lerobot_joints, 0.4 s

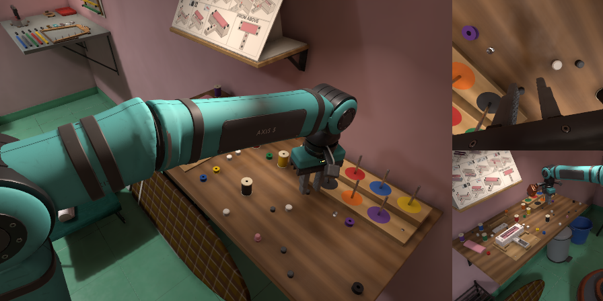R joints 9 4 99 0 77 -72, 690 -95 61, 0 1 -100, -89 46 1, 27. Camera 214 -334 588, 51 59 -63, 74 -67 -3
{"j1.pos": 8.7, "j2.pos": 4.4, "j3.pos": 98.8, "j4.pos": 0.5, "j5.pos": 76.9, "j6.pos": -71.6, "grip.pos": 24}

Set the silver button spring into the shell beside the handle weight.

{"j1.pos": 14.5, "j2.pos": 7.7, "j3.pos": 96.7, "j4.pos": 0.3, "j5.pos": 75.4, "j6.pos": -72.1, "grip.pos": 24}
